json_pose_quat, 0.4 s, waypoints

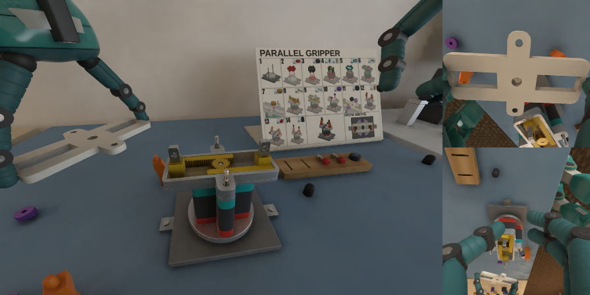R 344 -250 223, 0 31 -95, -100 -8 -2, 24, tips 0 -21 145, 12 20 147, -12 20 147. L 407 123 157, 0 0 -100, 84 -55 0, 126, tips 0 82 141, 12 -81 142, -12 -81 142. Base. Head -9 30. Camera 197 -14 249, 85 -14 -51, -16 -99 0
{"right": {"position": [0.344, -0.250, 0.223], "rotation": [0.116, -0.726, 0.670, 0.107], "gripper": 0.024, "thumb": [0.000, -0.021, 0.145], "index": [0.012, 0.020, 0.147], "middle": [-0.012, 0.020, 0.147]}, "left": {"position": [0.407, 0.123, 0.157], "rotation": [0.000, -0.880, -0.475, -0.002], "gripper": 0.126, "thumb": [0.000, 0.082, 0.141], "index": [0.012, -0.081, 0.142], "middle": [-0.012, -0.081, 0.142]}, "base": [0.000, 0.000, 0.000], "head": [-0.162, 0.532]}

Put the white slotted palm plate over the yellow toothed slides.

{"right": {"thumb": [0.000, -0.022, 0.145], "index": [0.012, 0.020, 0.146], "middle": [-0.012, 0.019, 0.146]}, "left": {"position": [0.398, 0.084, 0.191], "rotation": [0.002, -0.939, -0.343, 0.000], "thumb": [0.000, 0.075, 0.145], "index": [0.012, -0.075, 0.145], "middle": [-0.012, -0.075, 0.145]}, "head": [-0.160, 0.532]}
